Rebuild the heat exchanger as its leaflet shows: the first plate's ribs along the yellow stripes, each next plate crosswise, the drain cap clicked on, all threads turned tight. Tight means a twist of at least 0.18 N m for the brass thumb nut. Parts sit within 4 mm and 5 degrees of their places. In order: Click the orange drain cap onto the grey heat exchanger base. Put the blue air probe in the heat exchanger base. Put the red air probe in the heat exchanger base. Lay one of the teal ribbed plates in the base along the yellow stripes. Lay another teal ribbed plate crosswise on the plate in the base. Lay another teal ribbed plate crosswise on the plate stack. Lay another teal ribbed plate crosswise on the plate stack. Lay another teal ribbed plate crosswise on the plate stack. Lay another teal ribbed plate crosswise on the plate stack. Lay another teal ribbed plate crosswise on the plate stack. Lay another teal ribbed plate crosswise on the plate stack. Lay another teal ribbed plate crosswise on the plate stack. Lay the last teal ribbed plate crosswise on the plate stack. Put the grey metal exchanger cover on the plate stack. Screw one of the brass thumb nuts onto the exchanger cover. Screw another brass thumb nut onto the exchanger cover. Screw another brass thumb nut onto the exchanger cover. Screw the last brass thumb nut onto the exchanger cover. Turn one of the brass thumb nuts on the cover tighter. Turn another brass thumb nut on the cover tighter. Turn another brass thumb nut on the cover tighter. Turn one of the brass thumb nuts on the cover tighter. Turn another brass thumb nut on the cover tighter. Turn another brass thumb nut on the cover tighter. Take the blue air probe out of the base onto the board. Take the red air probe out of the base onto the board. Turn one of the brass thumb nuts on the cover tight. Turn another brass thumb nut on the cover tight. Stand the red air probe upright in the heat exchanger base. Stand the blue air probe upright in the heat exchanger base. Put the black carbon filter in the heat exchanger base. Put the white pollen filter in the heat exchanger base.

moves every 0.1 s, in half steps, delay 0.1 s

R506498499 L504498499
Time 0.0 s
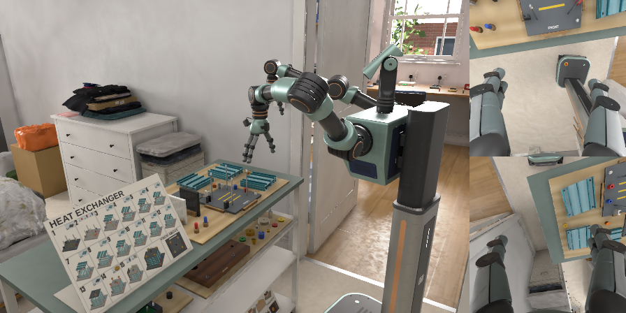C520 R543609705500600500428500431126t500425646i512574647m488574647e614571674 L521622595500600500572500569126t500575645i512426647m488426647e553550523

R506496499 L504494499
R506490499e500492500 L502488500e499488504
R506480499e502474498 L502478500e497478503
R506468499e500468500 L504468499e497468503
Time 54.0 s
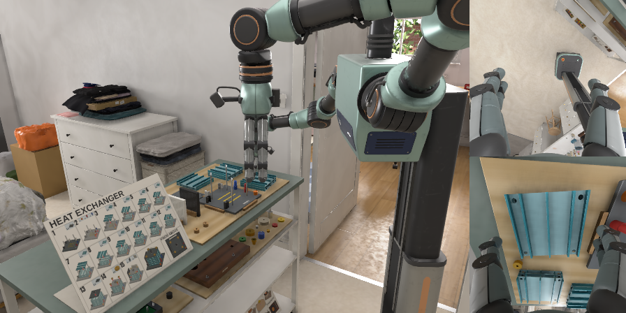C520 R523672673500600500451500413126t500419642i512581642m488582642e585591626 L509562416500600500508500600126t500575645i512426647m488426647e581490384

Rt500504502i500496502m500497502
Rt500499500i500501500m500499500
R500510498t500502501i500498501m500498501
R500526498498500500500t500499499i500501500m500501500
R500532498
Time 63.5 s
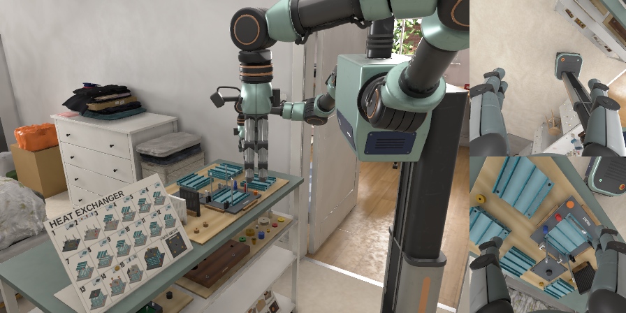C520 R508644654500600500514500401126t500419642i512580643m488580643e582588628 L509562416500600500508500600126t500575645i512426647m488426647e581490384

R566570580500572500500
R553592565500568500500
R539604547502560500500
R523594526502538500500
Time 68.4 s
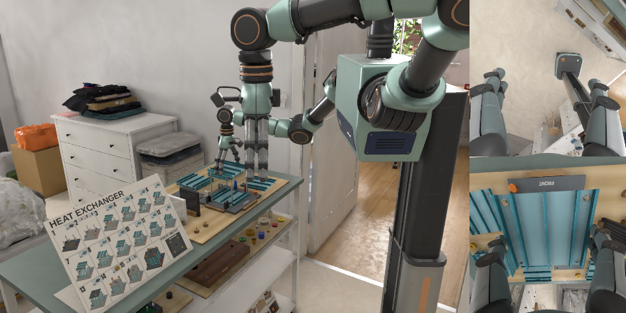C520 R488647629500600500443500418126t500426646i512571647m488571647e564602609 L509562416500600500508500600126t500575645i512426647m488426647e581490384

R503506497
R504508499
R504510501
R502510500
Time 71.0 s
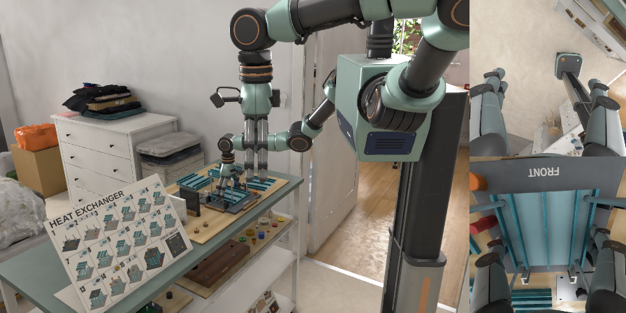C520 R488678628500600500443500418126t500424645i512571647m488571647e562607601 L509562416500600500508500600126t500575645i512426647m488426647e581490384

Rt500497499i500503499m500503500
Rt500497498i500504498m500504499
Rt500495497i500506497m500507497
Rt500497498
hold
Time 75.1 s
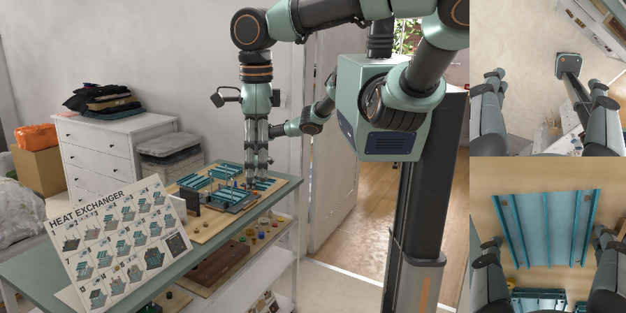C520 R523685672500600500451500413126t500420643i512579644m488579644e576595621 L509562416500600500508500600126t500575645i512426647m488426647e581490384

Ri500494501m500495501
Rt500497498i500494500m500495500
Ri500499500m500497500
Rt500505502i500498502m500497502
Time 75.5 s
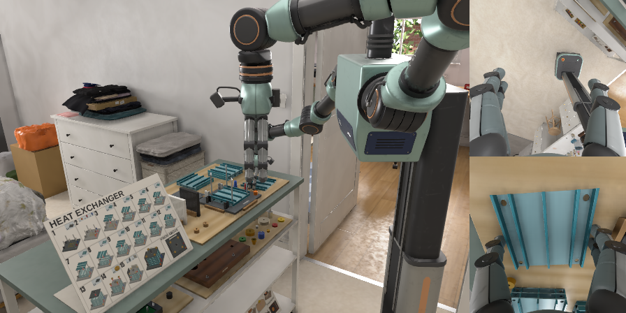C520 R523685672500600500451500413126t500423644i512571646m488571646e576595621 L509562416500600500508500600126t500575645i512426647m488426647e581490384

Rt500513505i500492504m500492504
Rt500521507i500484504m500484504
Ri500484503
R502480500t500518505
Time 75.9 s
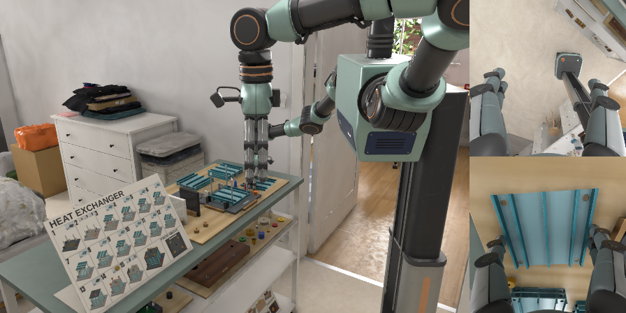C520 R523684672500600500451500413126t500426646i512570648m488570647e576595621 L509562416500600500508500600126t500575645i512426647m488426647e581490384

R502446500
R497410495500488500500
R490390481500466500500
R478388469500450502500
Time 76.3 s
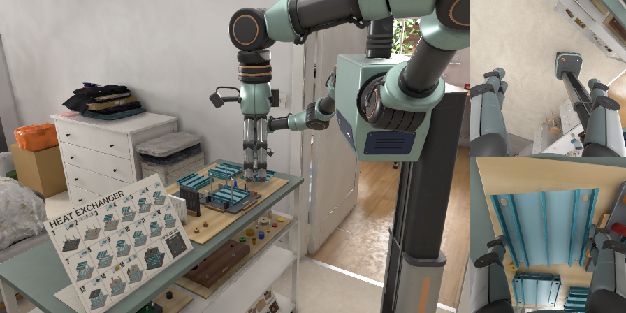C520 R522671672500600500456500410126t500425645i512570647m488570647e583592625 L509562417500600500508500600126t500575645i512426647m488426647e581490384

R469398456500440500500
R461418446498438500500
R450434438498436500500
R447446433500436500500
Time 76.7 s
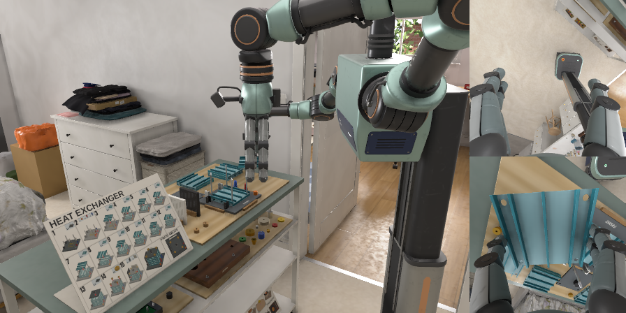C520 R515651662500600500500500400126t500425645i512570647m488570647e588585631 L509562416500600500508500600126t500575645i512426647m488426647e581490384

R446456431500438500500
R445460426500436500500
R444464422500436500500
R440476419500438500500
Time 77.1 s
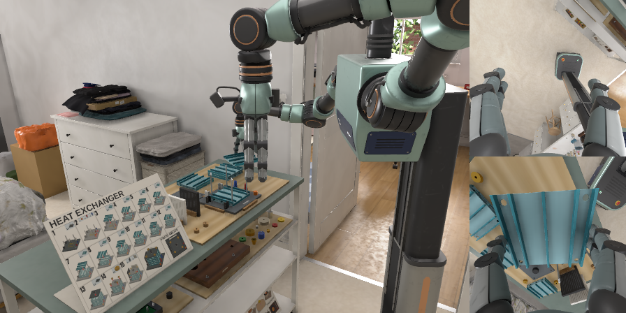C520 R502642647500600501546501411126t500425645i512570647m488570647e580590626 L509562416500600500508500600126t500575645i512426647m488426647e581490384

R435492416498438500500
R446514431500448500500
R465540453500464500500
R484542478500480500500
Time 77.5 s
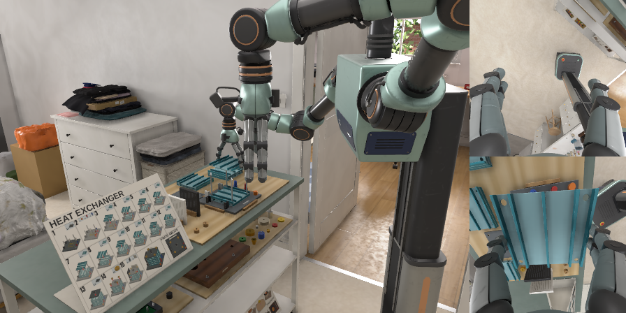C520 R489643631500600500578500438126t500425645i512570647m488570647e566599614 L509562416500600500508500600126t500575645i512426647m488426647e581490384

R499520494
R504502501
hold
hold
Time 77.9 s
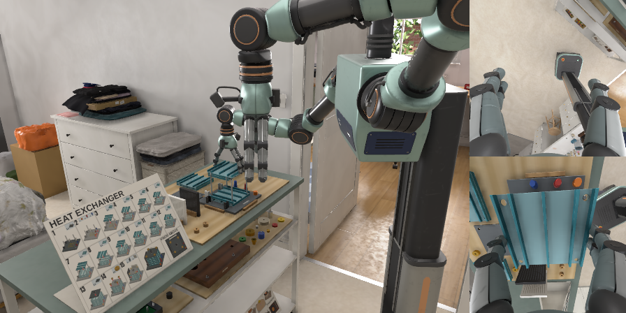C520 R488647629500600500582500442126t500425645i512570647m488570647e564602610 L509562416500600500508500600126t500575645i512426647m488426647e581490384

R502500498
R503500497
R505504497
R504506499
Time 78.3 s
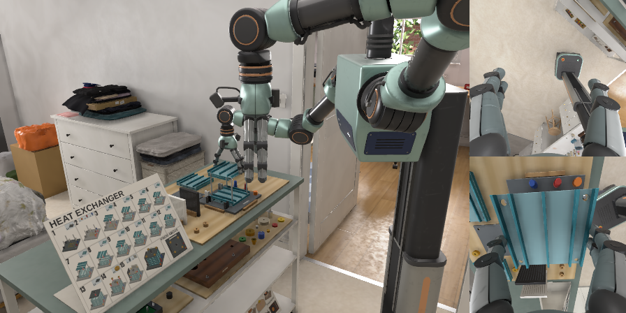C520 R488648629500600500582500442126t500425645i512570647m488570647e565602609 L509562416500600500508500600126t500575645i512426647m488426647e581490384

R504510499
R502510498
R502510500
R500508500
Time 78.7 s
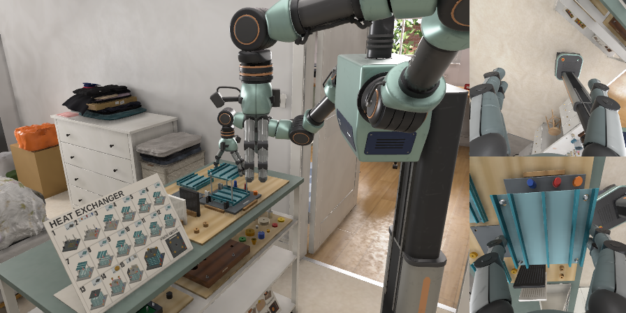C520 R489650628500600500582500442126t500425645i512570647m488570647e565603609 L509562416500600500508500600126t500575645i512426647m488426647e581490384

R502508500
R502508500
R504508501t500517505i500485503
R502504498
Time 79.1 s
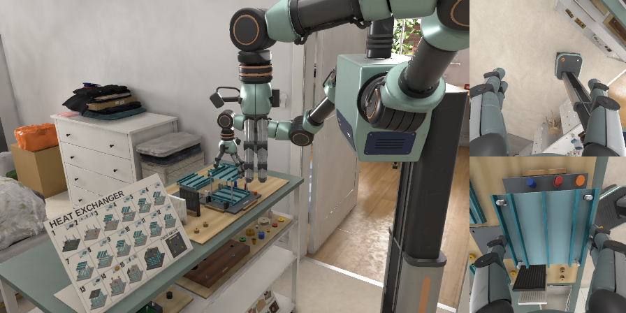C520 R489653629500600500582500442126t500425645i512570647m488570647e565603608 L509562416500600500508500600126t500575645i512426647m488426647e581490384

hold
hold
R502500500
R502524500
R502552500
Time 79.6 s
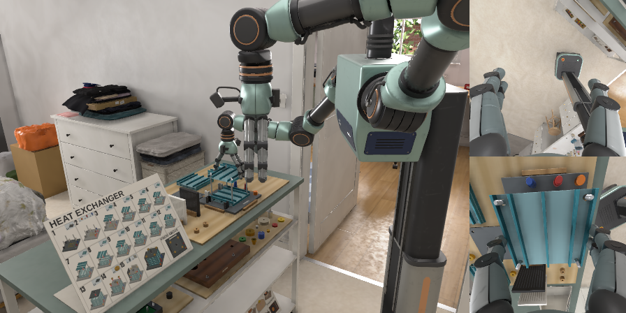C520 R489654629500600500582500442126t500425645i512569647m488569647e565603608 L509562416500600500508500600126t500575645i512426647m488426647e581490384

R502572498
R502580498
R502568500
R502552500
